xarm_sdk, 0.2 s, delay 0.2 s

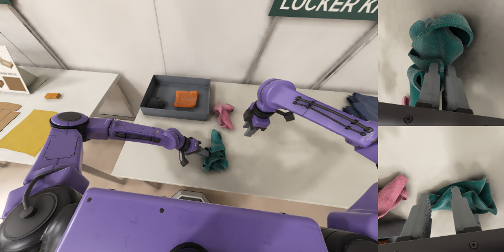R 432 -209 1011, 0 0 -100, -100 0 0, 31. L 359 -44 863, 0 -77 -64, 0 64 -77, 11. Base. Head 7 57. Camera 119 8 1484, 54 7 -84, 12 -99 0
right.set_servo_cartesian([432.2, -208.8, 1011.0, 179.7, 0.2, -89.9])
right.set_gripper_position(280)
left.set_servo_cartesian([359.4, -43.6, 863.1, -130.1, 0.0, -179.8])
left.set_gripper_position(98)
base.move(0.0, 0.0, 0.0)
head.move(6.9, 57.2)

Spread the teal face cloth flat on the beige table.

left.set_servo_cartesian([359.6, -43.8, 865.4, -130.1, 0.1, -179.8])
left.set_gripper_position(62)
base.move(-0.1, 0.0, 0.0)
